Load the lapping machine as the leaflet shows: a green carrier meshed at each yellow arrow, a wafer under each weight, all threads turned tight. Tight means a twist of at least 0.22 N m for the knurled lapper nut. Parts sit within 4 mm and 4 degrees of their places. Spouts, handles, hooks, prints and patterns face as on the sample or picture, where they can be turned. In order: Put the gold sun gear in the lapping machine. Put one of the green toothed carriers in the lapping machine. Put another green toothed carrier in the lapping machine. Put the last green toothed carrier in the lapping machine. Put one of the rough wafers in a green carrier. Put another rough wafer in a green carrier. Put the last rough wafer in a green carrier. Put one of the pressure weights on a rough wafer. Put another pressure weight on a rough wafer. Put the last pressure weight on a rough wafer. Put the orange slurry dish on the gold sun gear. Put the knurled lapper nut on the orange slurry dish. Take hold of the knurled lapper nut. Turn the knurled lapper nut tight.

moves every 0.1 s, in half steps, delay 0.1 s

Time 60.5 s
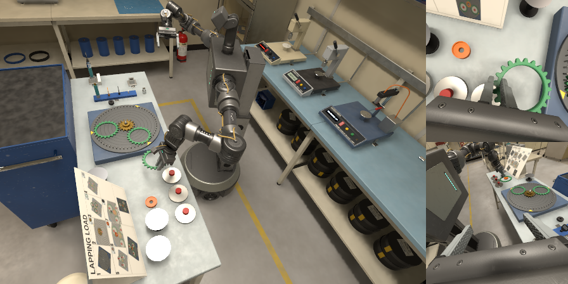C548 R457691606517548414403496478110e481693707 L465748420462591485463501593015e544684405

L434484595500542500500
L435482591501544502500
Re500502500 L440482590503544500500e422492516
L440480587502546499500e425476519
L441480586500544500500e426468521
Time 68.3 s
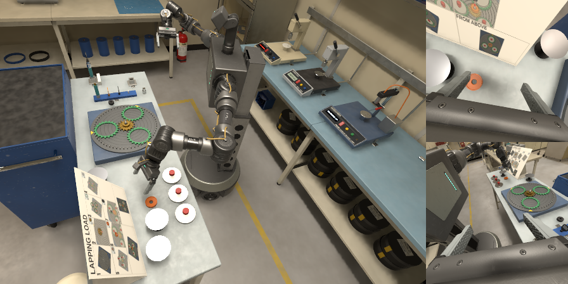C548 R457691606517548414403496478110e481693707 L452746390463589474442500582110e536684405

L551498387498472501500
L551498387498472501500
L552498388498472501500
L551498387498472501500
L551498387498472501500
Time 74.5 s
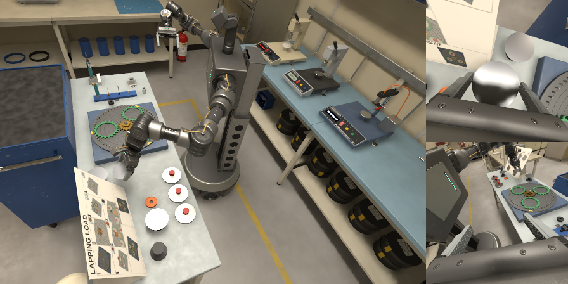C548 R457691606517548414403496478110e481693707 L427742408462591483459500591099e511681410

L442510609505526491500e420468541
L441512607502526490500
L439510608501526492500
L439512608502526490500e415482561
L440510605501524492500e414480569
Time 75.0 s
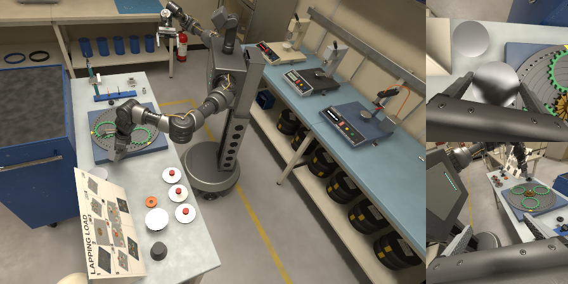C548 R457691606517548414403496478110e481693707 L412745435467594493481500598099e491676421

L438506607501524492500e415484576
L438508607501522492500e420478585
L438508607502520493500
L440506600500518494500
L444504594499516496500
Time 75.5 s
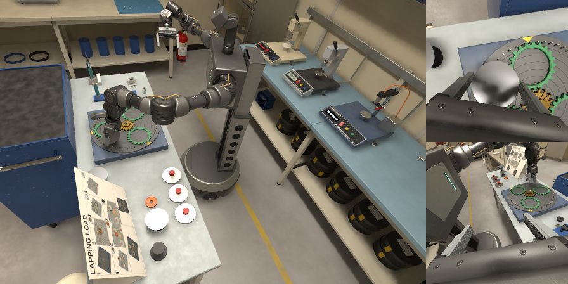C548 R457691606517548414403496478110e480693707 L396748462474597500501500600099e470671441

L449506585499514496500
L455508571500510497500
L470512549500508497500
L485516526500504500500
L495516507
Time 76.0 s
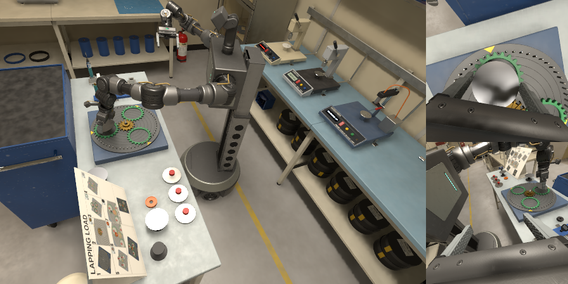C548 R456691606517548414403496478110e480693707 L385750481478598502512500599099e457672462

L500512500
L500508497
hold
hold
hold
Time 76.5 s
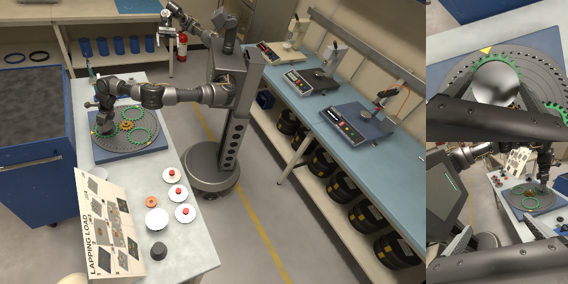C548 R457691606517548414403496478110e480693707 L384753482478597502512500599099e457674463

L502498499
L502500499
L504506499
L504512499
L503516500
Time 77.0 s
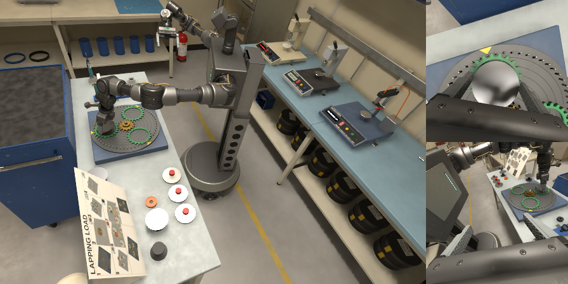C548 R457691606517548414403496478110e480693707 L384753482477597502512500599099e457674462

L497516500
L497512500
L497506500
hold
hold
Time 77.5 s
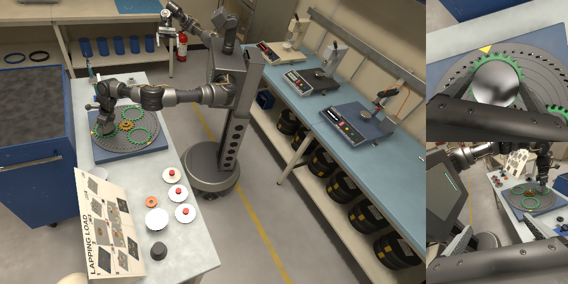C548 R456691606517548414403496478110e480693707 L384756482477597502512500599099e457676462

hold
L500500500500500500511
hold
hold
hold
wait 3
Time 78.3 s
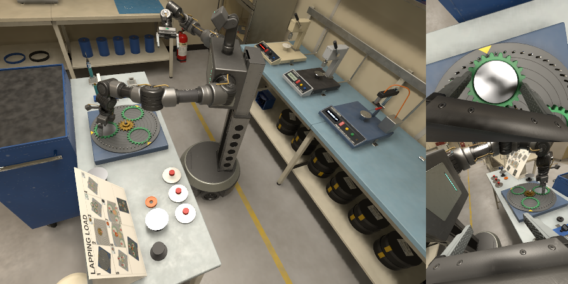C548 R457691606517548414403496478110e480693707 L384756482477597502512500599110e456676463

hold
L500492500
L500478500
L500462500
L501452502
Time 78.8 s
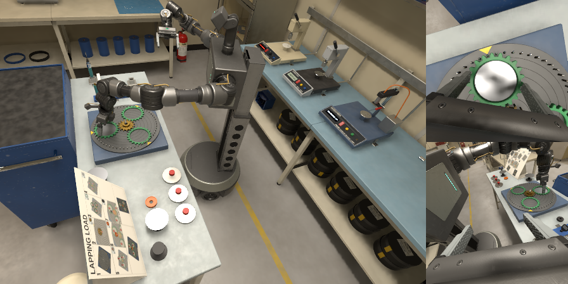C548 R456691606517548414403496478110e480693707 L384754482478597502512500599110e457675463

L501456502
L500472500
L500486500
hold
hold
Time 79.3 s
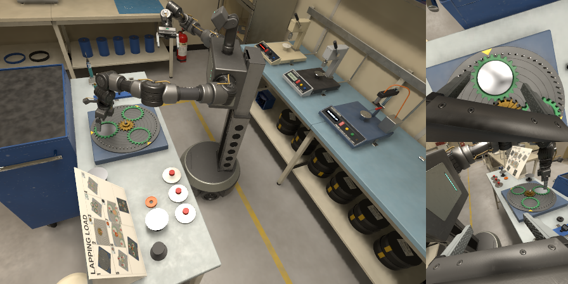C548 R457691606517548414403496478110e480693707 L384746482477597502512500599110e457670463

hold
L503498485500496500500
L506494466501492502500
L510494437501482504500
L513494413501474507500
L515496396499468511500
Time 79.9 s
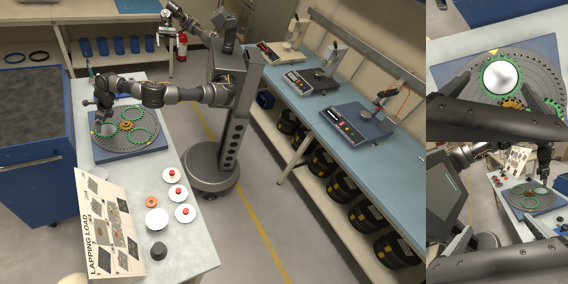C548 R456691606517548414403496478110e480693707 L385745476476597501506500600110e459670459

L513496395499466511500
L512498412498470510500
L509500430499476508500
L508500444498480507500
L508500441498478507500e521500472
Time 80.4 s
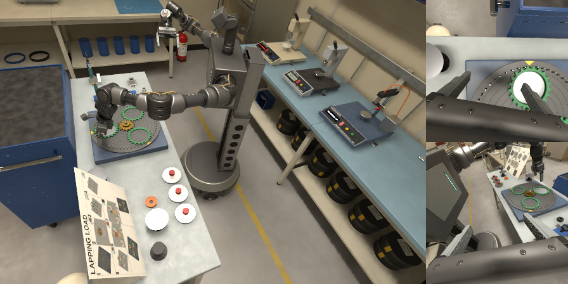C548 R457691606517548414403496478110e480693707 L388745453469595494481500598110e468671444

L510500429496474508500e524500469
L513502413496468511500e533504462
L516502398495464512500e533508462
L517502389495462512500
L517500384493462511500
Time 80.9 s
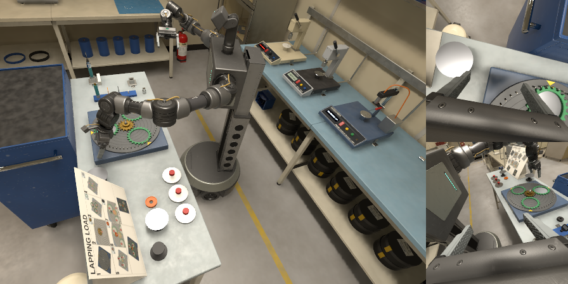C548 R457691606517548414403496478110e481693707 L391745434464592483457500590110e474672436

L518502391493464511500
L516502403494470508500
L514502423494478505500
L507500455497490503500
L505500478498496501500
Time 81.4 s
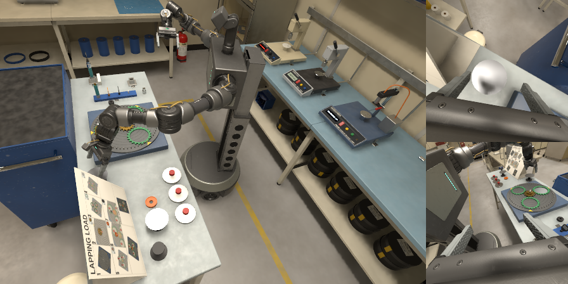C548 R457691606517548414403496478110e481693707 L395746409464588469434500575110e479675430

hold
hold
hold
L499506498500496500500
L497512497500492500500
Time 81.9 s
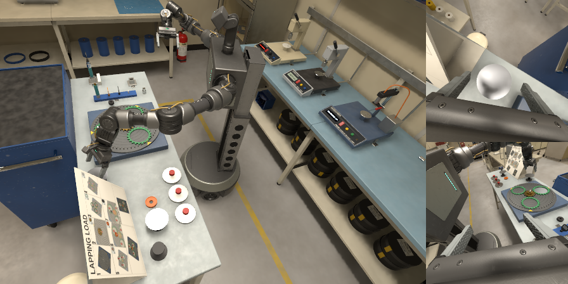C548 R457691606517548414403496478110e481693707 L395746406464587467433500574110e480675430

L499522496500486500500
L499530496500480500500
L500538494500480500500
L498538494500482500500
L500536494500488500500
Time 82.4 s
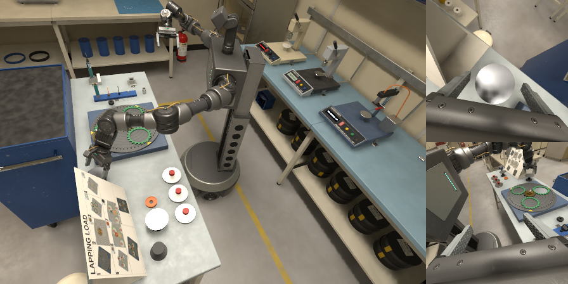C548 R457691606517548414403496478110e481693707 L395753405469588463423500564110e476679433

L499532498500494500500
L502522499
L501512502
hold
hold
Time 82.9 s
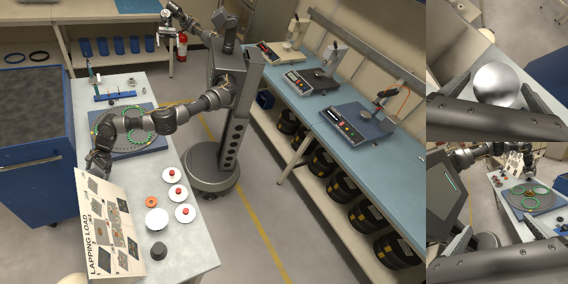C548 R457691606517548414403496478110e481693707 L395758404471588462420500561110e474683435

hold
L500498500500500500497
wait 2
L500500500500500500497
hold
L500500500500500500497
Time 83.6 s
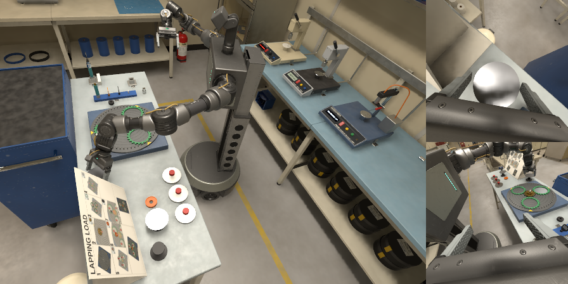C548 R457691606517548414403496478110e481693707 L395758404471588462420500561105e474683435

hold
L500500500500500500497
hold
L500500500500500500497
hold
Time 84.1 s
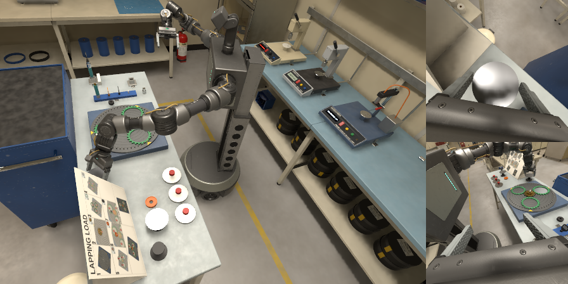C548 R457691606517548414403496478110e481693707 L395758404471588462420500561099e474683435

hold
L501494502
L503486503
L509480516500504500500
L518480537500510500500
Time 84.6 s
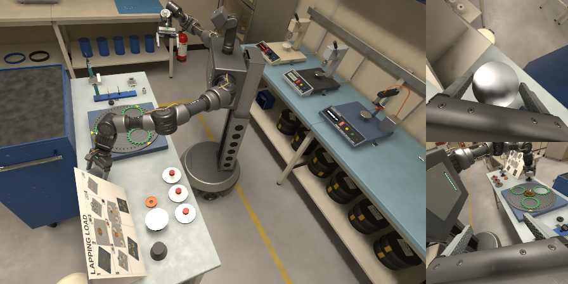C548 R456691606517548414403496478110e481693707 L395757405471588462421500561099e474682435

L527480561500518500500
L536482580500528500500e543478461
L542482590500534500500e544478463
L544482596502538499500
L544484596503540495500
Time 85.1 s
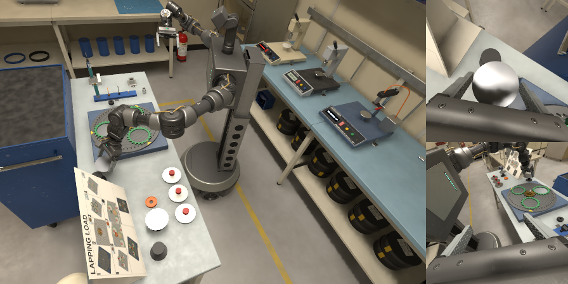C548 R457691606517548414403496478110e481693707 L403752422463587468435500576099e483677427

L542484593507540489500
L543486589508540488500
L542488587508540485500
L544494586506538485500
L541498586506538485500
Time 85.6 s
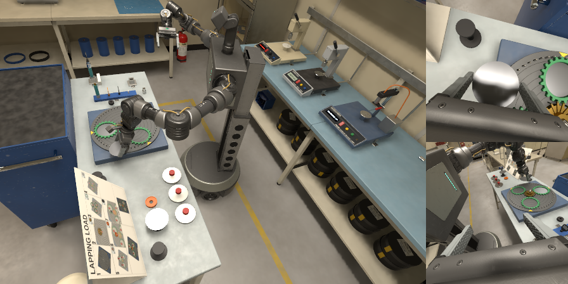C548 R457691606517548414403496478110e481693707 L414748445463592485464500593099e489675422

L544500586504538483500e488476513
L542500585504538483500e483464520
L542500585504538483500
L541502580503534485500
L538504573501530489500e477488522
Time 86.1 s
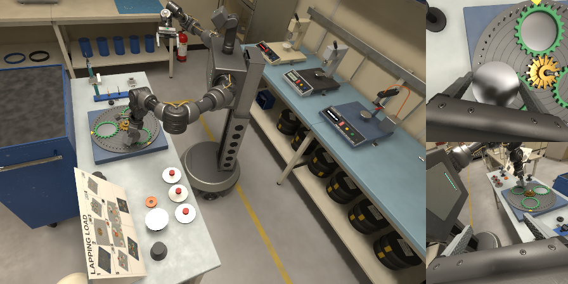C548 R457691606517548414403496478110e481693707 L424748466472596499496500600099e486669425

L532506560501526492500e480480522
L522510542500518494500e484482518
L511516522
L505518506
L502512499
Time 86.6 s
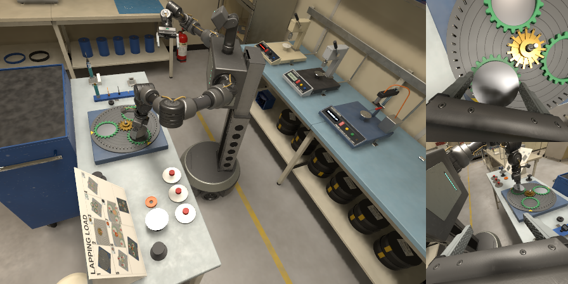C548 R457691606517548414403496478110e481693707 L430751477478597502511500599099e482666430

L500506497
hold
hold
hold
hold
L504506499
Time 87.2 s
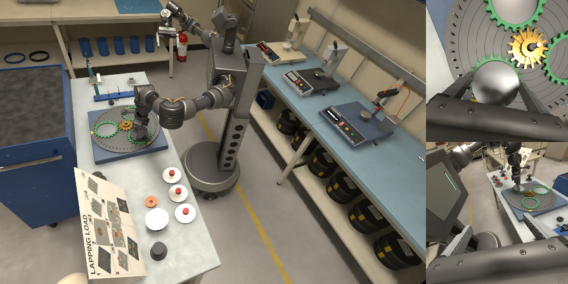C548 R457691606517548414403496478110e481693707 L430752477478597503511500599099e482667430

L507512499
L506518500
L500518500
L496514501
L496506501
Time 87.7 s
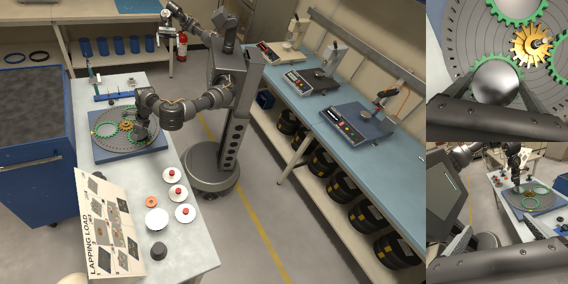C548 R457691606517548414403496478110e481693707 L431756476478597502511500599099e481669429

hold
L500500500
hold
hold
L500500500500500500511
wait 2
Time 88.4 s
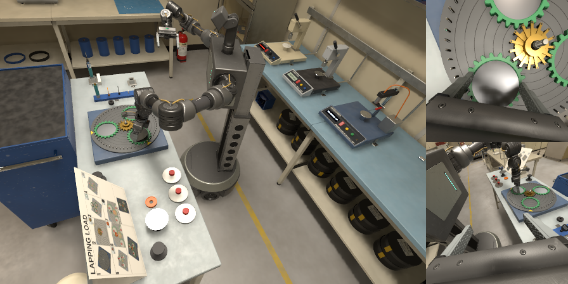C548 R457691606517548414403496478110e481693707 L430756477478597503511500599099e481670430

hold
L500498500
L500486500
L500470500
L500456500
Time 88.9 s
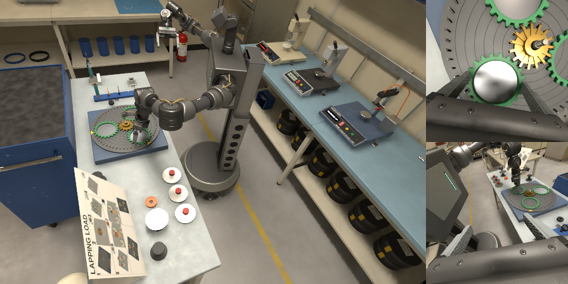C548 R457691606517548414403496478110e481693707 L430755477478597503511500599110e481669430

L502452499
L502464499
L500480500
hold
hold
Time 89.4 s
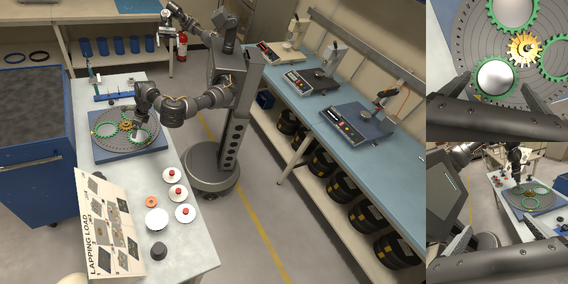C548 R457691606517548414403496478110e481693707 L430747476478597503511500599110e483665429

hold
hold
L507498486500498500500
L511496470500494500500
L521496444500488503500e544498466
L530498420500482503500
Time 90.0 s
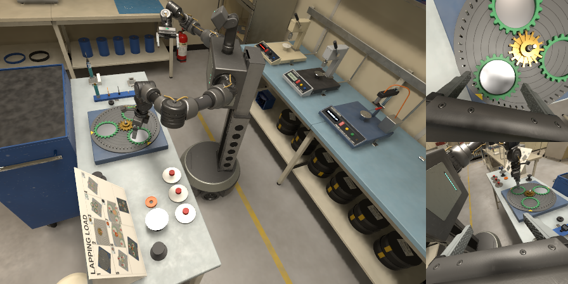C548 R456691606517548414403496478110e481693707 L431746474478597502510500600110e485665428

L537500401501476504500
L541502393500474506500
L540504388499472508500
L540504388499472508500
L540504388498472507500
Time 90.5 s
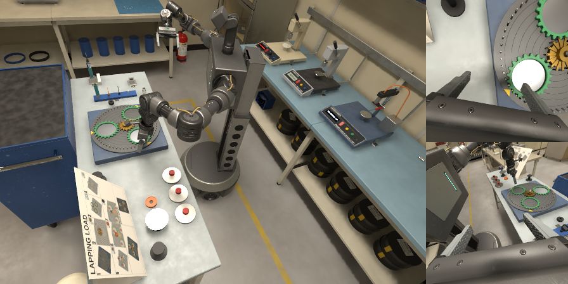C548 R457691606517548414403496478110e481693707 L440746450473596497490500599110e504669415

L541506387496472508500
L541508387496470508500
L541510387496472508500
L540510388496472508500
L541512387495472509500
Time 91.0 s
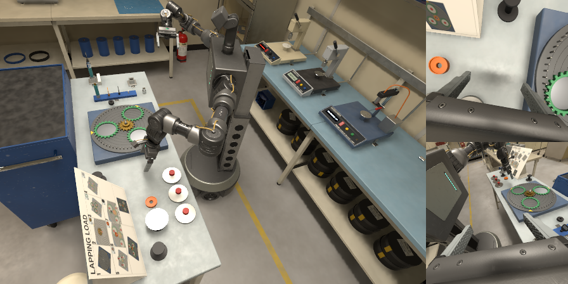C548 R457691606517548414403496478110e481693707 L450748422468594489466500594110e526678406

L542514389495472509500
L541512387494472508500
L541502387494472508500
L541492387495472507500
L542486389495472507500
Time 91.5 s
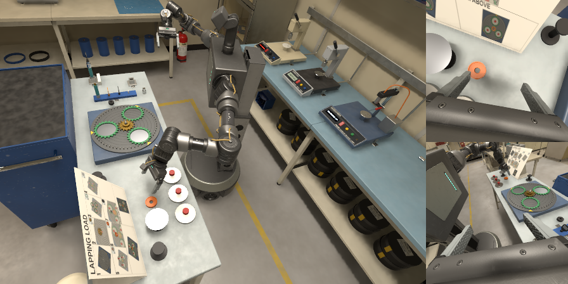C548 R457691606517548414403496478110e481693707 L460750394466591477444500583110e543685405

Re499500498 L542484392494472505500e530518501
L542484392494472505500
L539484397495474504500
L533488412495478504500
L524490433496482501500
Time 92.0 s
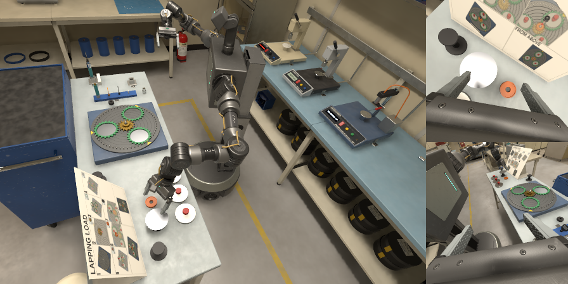C548 R457691606517548414403496478110e481693707 L471747367468589466426500568110e551688405

L515494459
L505496481497494500500
L500498494498498501500
hold
hold
